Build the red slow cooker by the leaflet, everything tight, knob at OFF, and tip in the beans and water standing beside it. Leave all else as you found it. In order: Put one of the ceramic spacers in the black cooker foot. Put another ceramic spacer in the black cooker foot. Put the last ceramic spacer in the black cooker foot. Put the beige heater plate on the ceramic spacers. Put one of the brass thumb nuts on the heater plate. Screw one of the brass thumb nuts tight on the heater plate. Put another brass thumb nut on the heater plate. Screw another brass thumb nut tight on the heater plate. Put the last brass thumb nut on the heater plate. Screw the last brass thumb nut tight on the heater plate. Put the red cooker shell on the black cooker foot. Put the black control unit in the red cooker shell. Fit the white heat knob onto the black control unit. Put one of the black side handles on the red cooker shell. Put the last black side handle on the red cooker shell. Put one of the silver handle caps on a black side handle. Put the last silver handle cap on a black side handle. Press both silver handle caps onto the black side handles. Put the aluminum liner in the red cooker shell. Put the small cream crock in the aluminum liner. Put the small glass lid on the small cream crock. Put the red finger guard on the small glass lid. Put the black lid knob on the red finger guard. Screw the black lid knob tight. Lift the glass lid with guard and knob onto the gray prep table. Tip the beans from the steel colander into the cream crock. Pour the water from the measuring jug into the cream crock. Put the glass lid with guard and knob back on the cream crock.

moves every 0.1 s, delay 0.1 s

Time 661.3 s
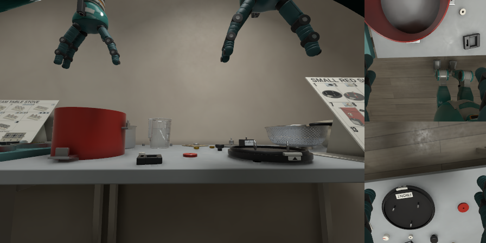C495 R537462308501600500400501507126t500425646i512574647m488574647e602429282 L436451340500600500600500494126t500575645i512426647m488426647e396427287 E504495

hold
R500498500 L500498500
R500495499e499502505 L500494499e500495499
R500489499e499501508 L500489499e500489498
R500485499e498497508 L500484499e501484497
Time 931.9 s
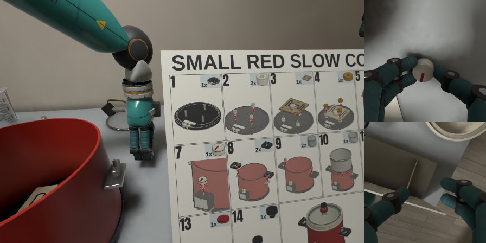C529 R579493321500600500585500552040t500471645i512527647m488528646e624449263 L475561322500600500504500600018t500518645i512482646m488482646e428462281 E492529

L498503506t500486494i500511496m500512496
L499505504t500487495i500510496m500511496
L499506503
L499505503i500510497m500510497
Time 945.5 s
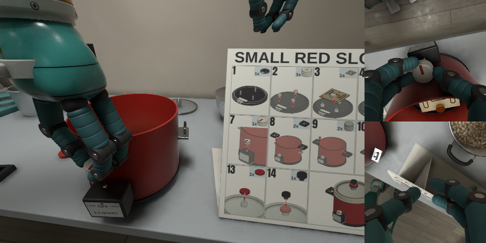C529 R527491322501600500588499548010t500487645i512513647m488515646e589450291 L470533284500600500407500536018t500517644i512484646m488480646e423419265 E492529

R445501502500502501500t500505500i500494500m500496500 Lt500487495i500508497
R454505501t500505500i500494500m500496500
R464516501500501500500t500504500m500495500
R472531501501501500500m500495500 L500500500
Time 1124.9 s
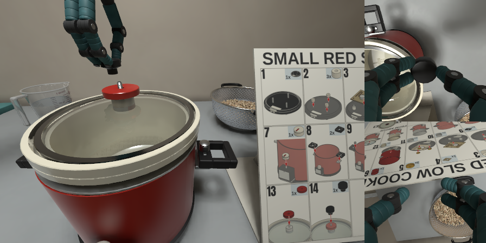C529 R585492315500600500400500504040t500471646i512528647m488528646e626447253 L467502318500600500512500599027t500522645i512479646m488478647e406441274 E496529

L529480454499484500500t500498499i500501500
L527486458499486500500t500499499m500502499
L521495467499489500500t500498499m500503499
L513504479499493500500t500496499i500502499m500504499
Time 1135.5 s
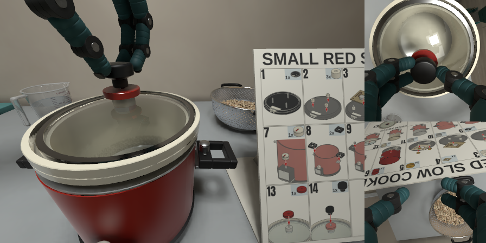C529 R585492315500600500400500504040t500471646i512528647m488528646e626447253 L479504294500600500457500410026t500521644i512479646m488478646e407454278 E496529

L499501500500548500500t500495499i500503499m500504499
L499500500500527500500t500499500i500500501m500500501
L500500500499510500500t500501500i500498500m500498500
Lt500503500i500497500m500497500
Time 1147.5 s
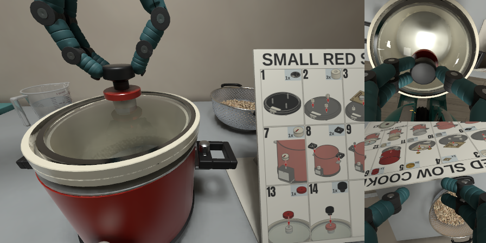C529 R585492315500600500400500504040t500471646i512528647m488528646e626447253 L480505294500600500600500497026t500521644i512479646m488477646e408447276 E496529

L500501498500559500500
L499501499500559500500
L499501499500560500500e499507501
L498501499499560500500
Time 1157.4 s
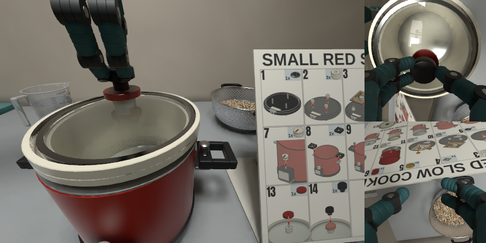C529 R585492315500600500400500504040t500471646i512528647m488528646e626447253 L479505294500600500490501599024t500520644i512480646m488479646e408439274 E496529

L501507500500548500500e500508503
L501507500500548500500e500507503
L501507500500548500500e500509503
L501507500500549500500e499510503
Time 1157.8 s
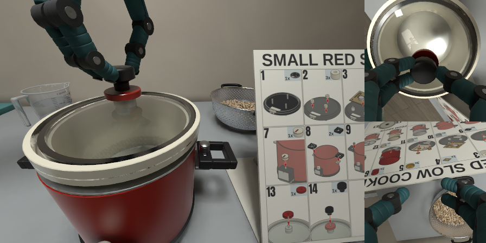C529 R585493315500600500400500504040t500471646i512528647m488528646e626447254 L480505295500600500555500584024t500520644i512480646m488479646e408442275 E496529

L500506500500546500500
L500507500500529500500
hold
hold
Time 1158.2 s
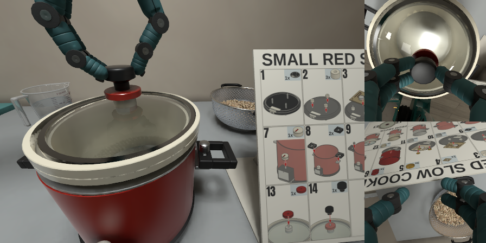C529 R585492315500600500400500504040t500471646i512528647m488528646e626447254 L480505295500600500592500539024t500520644i512480646m488479646e408444276 E496529

hold
L500506500499521500500
L501506500499540499500
L501506500500548499500
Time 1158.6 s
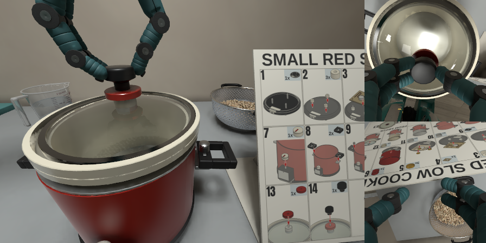C529 R585492315500600500400500504040t500471646i512528647m488528646e626447254 L480505295500600500596500528024t500520644i512480646m488479646e408445276 E496529

L500507500500546500500
L500507500500530500500
hold
L500506500
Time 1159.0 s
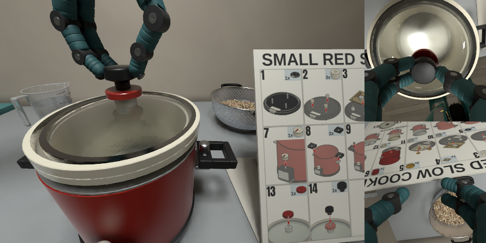C529 R585492315500600500400500504040t500471646i512528647m488528646e626447254 L480505295500600500596500471024t500520644i512479646m488479646e408448277 E496529

L500506500499503500500
hold
hold
L501506500500521499500e500502501
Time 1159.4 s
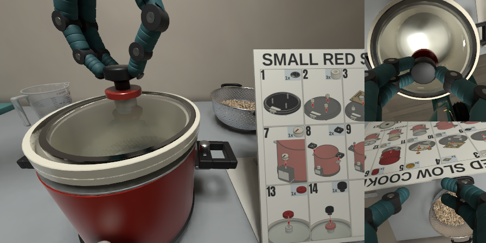C529 R585492315500600500400500504040t500471646i512528647m488528646e626447253 L480505295500600500595500470024t500520644i512479646m488479646e408448277 E496529

L501506500500540499500e500505501
L501506501500549500500e500508502
L501506500499547500500e500509502
L500506499499531500500
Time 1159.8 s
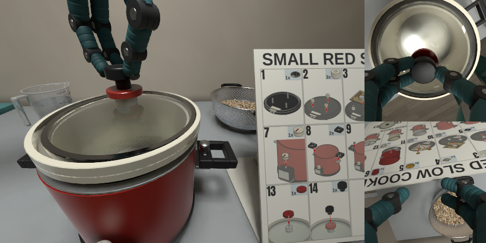C529 R585492315500600501400500504040t500471646i512528647m488528646e627447253 L480505295500600501574501433024t500520644i512479646m488479645e408448277 E496529

L501506500499513499500
hold
hold
L501506500499522500500
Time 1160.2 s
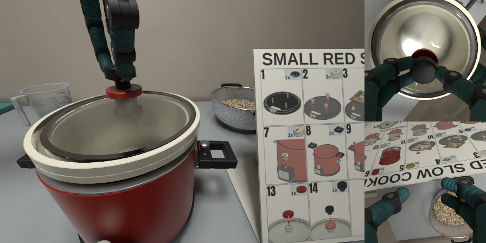C529 R585492315500600500400500504040t500471646i512528647m488528646e627447254 L480505295500600500554500416024t500520644i512479646m488479645e408449277 E496529

L501506500499541500500
L501506500499549500500
L502506500499547499500
L501506500499531499500
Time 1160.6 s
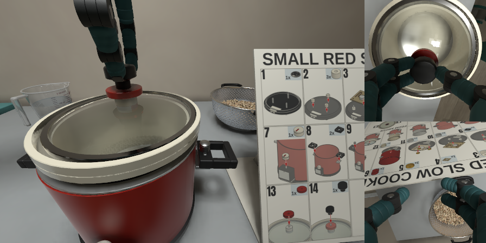C529 R585492315500600500400500504040t500471646i512528647m488528646e627447254 L480505294500600500513500401024t500520644i512479646m488479645e408451278 E496529

L502506500499514500500
L502506500500505500500e501500500
hold
hold
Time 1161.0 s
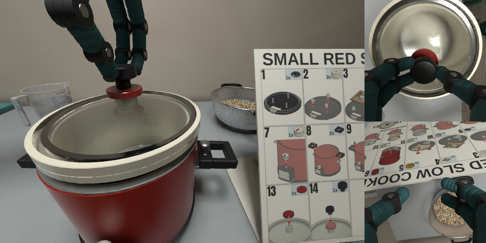C529 R585492315500600500400500504040t500471646i512528647m488528646e627447253 L480505295500600501488501401024t500520644i512479646m488480645e408452278 E496529

L502502500t500479491i500518494m500516495
L502498500t500493498i500506499m500506499
Lt500501500i500499500m500499500
Lt500502500i500498500m500498500
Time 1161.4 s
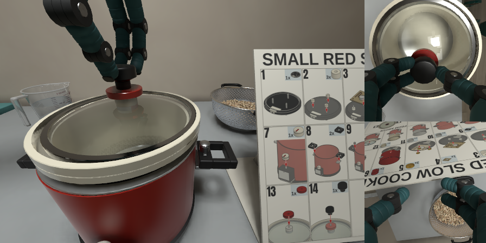C529 R585492315500600500400500504040t500471646i512528647m488528646e627447253 L480505294500600500487500401026t500522644i512479646m488479646e408452277 E496529

L501499500t500502500i500497500m500497500
Lt500502500i500497500m500497500
Li500497500
hold
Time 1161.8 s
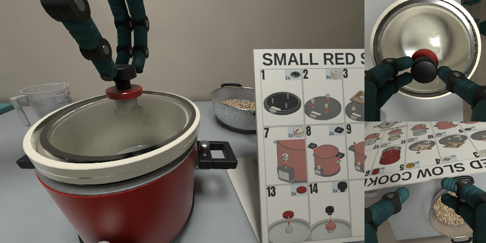C529 R585492315500600501400500504040t500471646i512528647m488528646e626447253 L480504294500600500486500401033t500525645i512475646m488475646e408451277 E496529

Lt500502500i500498500m500498500
Lt500503500i500498500
Lm500498500
L500502500t500502501
hold
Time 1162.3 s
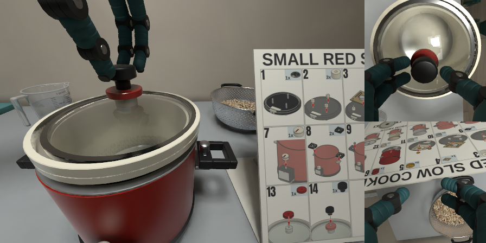C529 R585492315500600501400500504040t500471646i512528647m488528646e626447253 L480505294500600500486500401038t500528645i512473646m488473646e408452277 E496529

hold
Li500499500
hold
Lt500503500i500497501m500497501
hold
Li500498500
Lm500499500
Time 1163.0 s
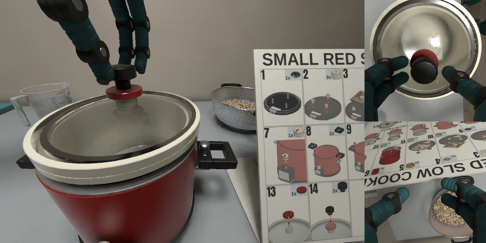C529 R585492315500600500400500504040t500471646i512528647m488528646e626447253 L480505294500600500486500401044t500531646i512470647m488470647e408452277 E496529

L500501500
L500504500
L500505500t500491500i500508500m500506500
Lt500489500i500510500
Lt500495500i500505500
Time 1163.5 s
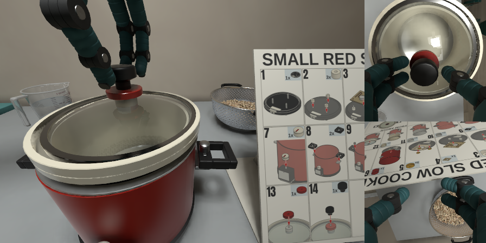C529 R585492315500600500400500504040t500471646i512528647m488528646e626447253 L480506294500600500486500401037t500527646i512473647m488472647e408452277 E496529

Lt500496500i500505500m500506500
Lt500494498i500504499m500504499
Lt500482493i500512496m500512496
Lt500473488i500519493m500519493
Li500519493m500519493
L500500500m500519493
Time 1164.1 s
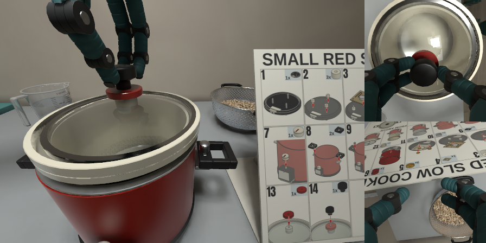C529 R585492315500600500400500504040t500471646i512528647m488528646e626447253 L480506294500600500485500401026t500521645i512479646m488477646e408453278 E496529

hold
Lt500476490i500517494m500518494
Lt500477490
Lm500517494
hold
hold
L501499501
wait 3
L500492500
L500483500t500478491i500516495
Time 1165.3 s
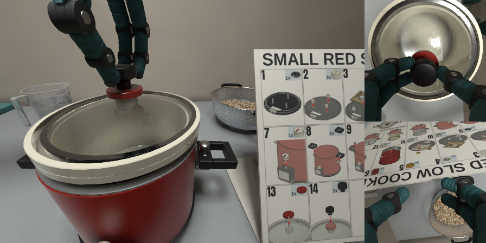C529 R585492315500600500400500504040t500471646i512528647m488528646e627447253 L480506294500600500486500401026t500521645i512479646m488477646e408452278 E496529

L497474500
L491470500
L478477499
L467488497
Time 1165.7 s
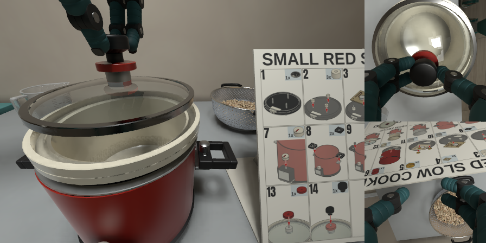C529 R585492315500600500400500504040t500471646i512528647m488528646e626447253 L478497294500600500486500401026t500521645i512479646m488477646e407448276 E496529

L457497497t500479491m500516494
L453500497e462500474
L452501497e463500470
L452502496e465501468
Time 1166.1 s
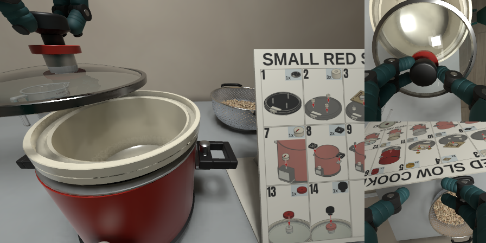C529 R585492315500600500400500504040t500471646i512528647m488528646e627447253 L462494293500600500486501401026t500521645i512479646m488477646e393447267 E496529

L452501497e467501466
L452503497499499500500e469502465
L452501497e473500464
L453503497e477499464
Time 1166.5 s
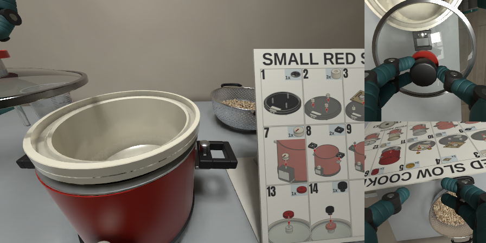C529 R585492315500600500400500504040t500471646i512528647m488528646e627447253 L441495292500600500486500401026t500521645i512479646m488477646e378448252 E496529

L455511497
L459520497
L464529498
L469534498
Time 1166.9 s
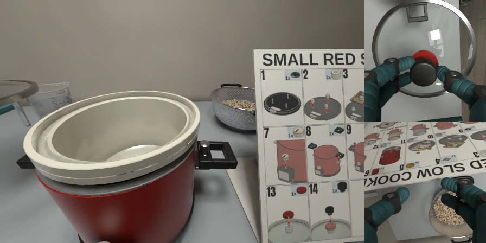C529 R585492315500600500400500504040t500471646i512528647m488528646e627447253 L419502290500600500486500401026t500521645i512479646m488477646e368450235 E496529

L473539498
L477542498500499500500
L481543499
L484544499
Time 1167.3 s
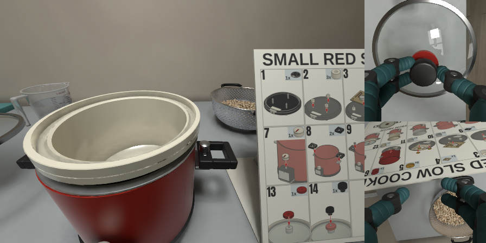C529 R585492315500600500400500504040t500471646i512528647m488528646e627447253 L409517289500600499487499401026t500521645i512479646m488477646e365453230 E496529

L485544499501500500500e497510496
L486543499e499509500
L488537499
L491530499
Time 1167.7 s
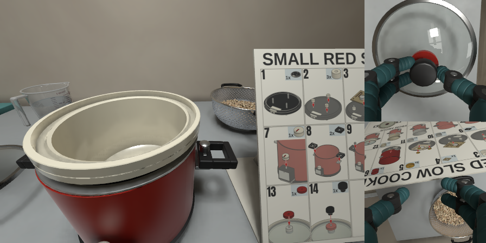C529 R585492315500600500400500504040t500471646i512528647m488528646e627447253 L402536289500600500487500401026t500521645i512479646m488477646e364457228 E496529

L495521500
L498513500
L500509500
L500509499
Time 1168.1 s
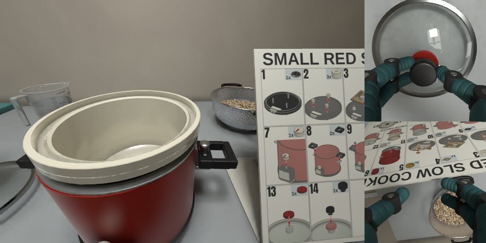C529 R585492315500600500400500504040t500471646i512528647m488528646e627447253 L399547289500600500487500401026t500521645i512479646m488477646e364461229 E496529

L500509500
L499507500
L500504500
hold
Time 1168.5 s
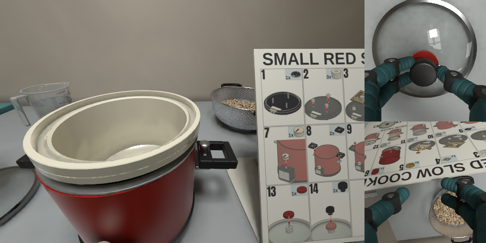C529 R585492315500600500400500504040t500471646i512528647m488528646e627447253 L399551288500600500487500401026t500521645i512479646m488477646e364463230 E496529

hold
hold
L500500500t500489497i500508498m500508498
Lt500501500i500501500m500501500
Lt500501500i500499500m500499500
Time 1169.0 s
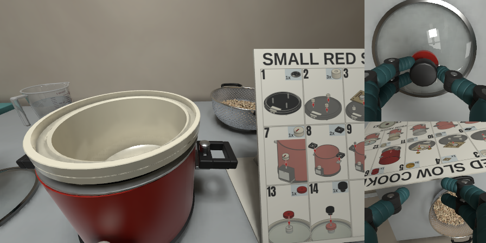C529 R585492315500600500400500504040t500471646i512528647m488528646e627447253 L399551288500600500487500401026t500522645i512479646m488477646e364463230 E496529

Lt500502500i500497500m500497500
Lt500503500i500496500m500496500
Lt500508500i500491500m500492500
Lt500509500i500492500
Lt500506500m500496500
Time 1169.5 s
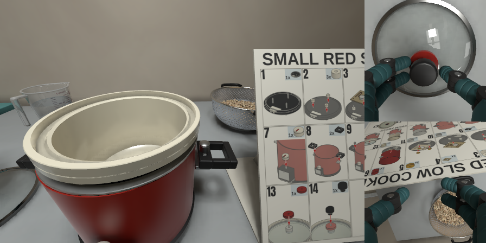C529 R585492315500600500400500504040t500471646i512528647m488528646e626447253 L399551289500600500487500401040t500529646i512472647m488471647e364463230 E496529

hold
hold
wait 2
L500491500
L500481500
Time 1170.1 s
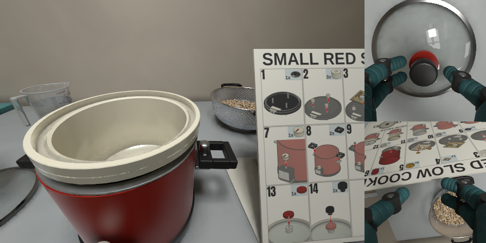C529 R585492315500600500400500504040t500471646i512528647m488528646e626447253 L399551289500600500487500401047t500533646i512468647m488468647e364463230 E496529

L500469501
L500461502500498500500t500497500i500504500m500504500
L500453507500492500500t500492499i500506499m500506499
L500449512499485500500t500497500i500503500m500503500
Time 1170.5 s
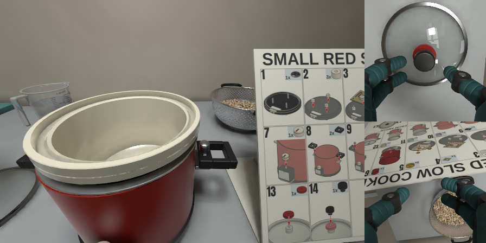C529 R585492315500600500400500504040t500471646i512528647m488528646e626447253 L399537289500600500489500401044t500531646i512470647m488470647e364456227 E496529

L500446515499480500500t500490498i500508499m500508499
L501447516499478500500t500502500i500500501m500499500
L501448517499478500500i500499500m500499500
L501450517500479501500e508487515
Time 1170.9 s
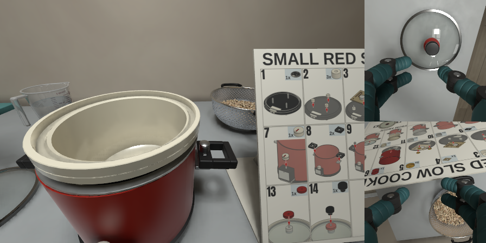C529 R585492315500600500400500504040t500471646i512528647m488528646e626447253 L399517295500600500515500401032t500524645i512475646m488475646e365453229 E496529

L501454515500482501500
L501461513500484500500
L500472510500488500500
L501481507500492500500
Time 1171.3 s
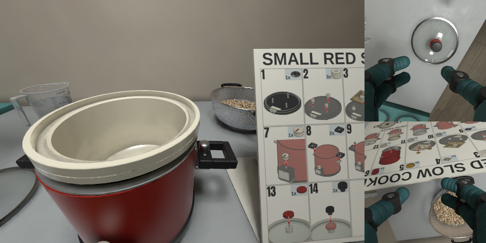C529 R585492315500600500400500504040t500471646i512528647m488528646e626447253 L400497301500600500542500409039t500529645i512472646m488473646e368448235 E496529

L500490503
hold
hold
hold
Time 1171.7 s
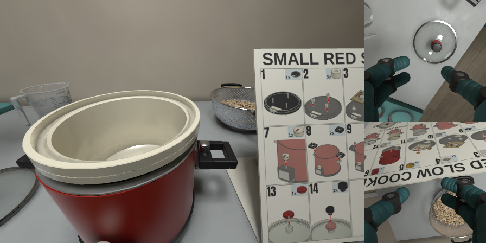C529 R585492315500600500400500504040t500471646i512528647m488528646e626447253 L400492303500600500548500412040t500529645i512472646m488473646e369447237 E496529

B500499500
B501496500
B502492500
B503488500
B504484500
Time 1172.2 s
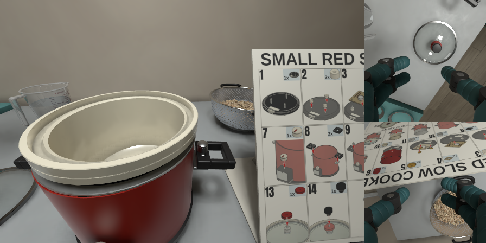C529 R585492315500600500400500504040t500471646i512528647m488528646e627447253 L400492303500600500548500412040t500529645i512472646m488473646e369447237 E496529

B504480500
B505476500
B506472500
B507470500
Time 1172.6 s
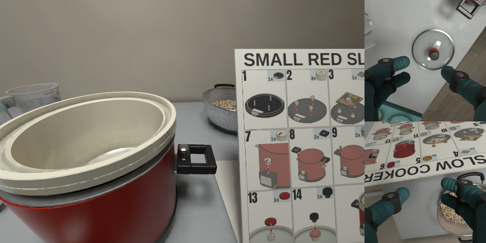C529 R585492315500600500400500504040t500471646i512528647m488528646e627447253 L400492303500600500548500412040t500529645i512472646m488473646e369447237 E496529

B507468500
B508466499
B508464499
B509462500
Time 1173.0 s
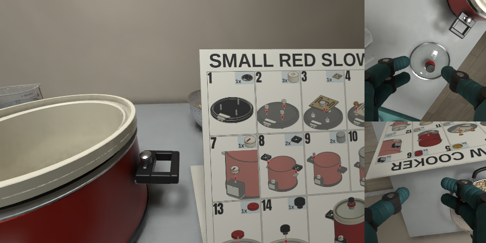C529 R585492315500600500400500504040t500471646i512528647m488528646e627447253 L400492303500600500548500412040t500529645i512472646m488473646e369447237 E496529

B509461500
B509461500
B509461499
B509462500
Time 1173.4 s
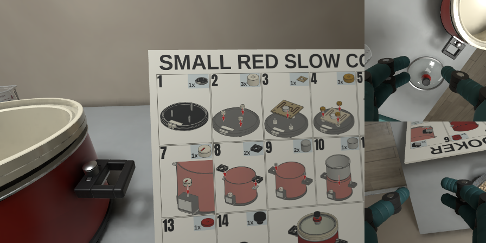C529 R585492315500600500400500504040t500471646i512528647m488528646e626447253 L400492303500600500548500412040t500529645i512472646m488473646e369447237 E496529

B508463500
B508465500
B507467499
B507469499
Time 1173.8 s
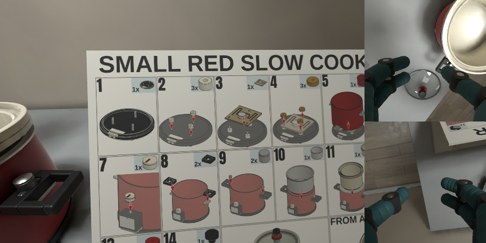C529 R585492315500600500400500504040t500471646i512528647m488528646e626447253 L400492303500600500548500412040t500529645i512472646m488473646e369447237 E496529

B506471500
B506475500
B505479500
L499501500500499500500 B504482500
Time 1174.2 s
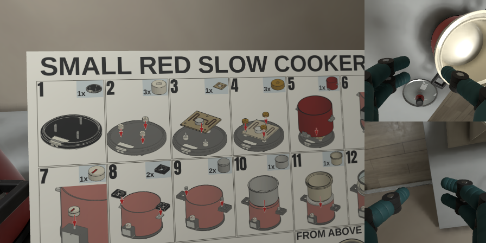C529 R585492315500600500400500504040t500471646i512528647m488528646e627447254 L400492303500600500548500412040t500529645i512472646m488473646e370447237 E496529

B503486500
B502490500
B501494500
hold
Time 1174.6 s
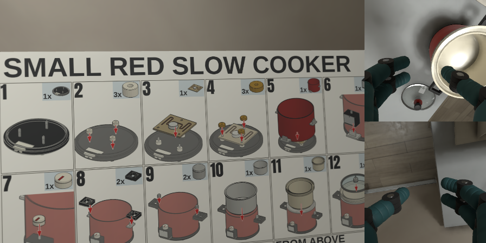C529 R585492315500600500400500504040t500471646i512528647m488528646e626447253 L400492303500600500549500413040t500529645i512472646m488473646e369447237 E496529

hold
R492504504500510502500t500498500i500503500m500502500 L500490500
R486509510499522505500t500489500i500511500m500511500 L502481503500499499500t500505500i500495500m500495500
R479514515497533508500t500483500i500518500m500518500 L509486511500493495500t500513500i500487500m500486500
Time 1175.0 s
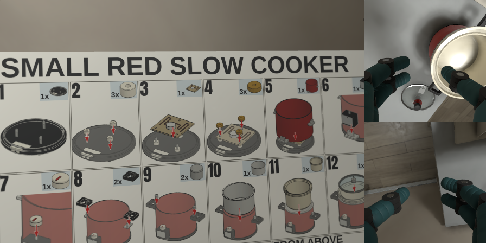C529 R583493316498600500401498514042t500470646i512529647m488529646e626448255 L400489303500600500549500413040t500529645i512472646m488473646e370446238 E496529

R473517519496541510500t500485500i500515500m500515500 L517499520500485491500t500517500i500482500m500482500
R469518520494546511500 L524516529499479487500i500486500
R469518521492547511500e489508517 L527529534497475484500t500507500
R468519521490547511500 L530537537495473482500m500497500
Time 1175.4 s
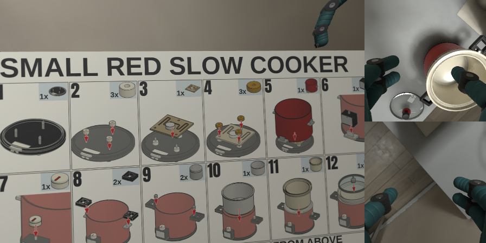C529 R573499323485599499422489561074t500454646i512545647m488545646e622451261 L407490311512599501564493424071t500545645i512457647m488457646e372449243 E496529

R468519521488547510500 L531538538495473482500
R469519520486546510500 L531537538493474482500
R469519520485546510500 L532538538491474481500
R469519520483545510500e484512517 L532538539490475481500
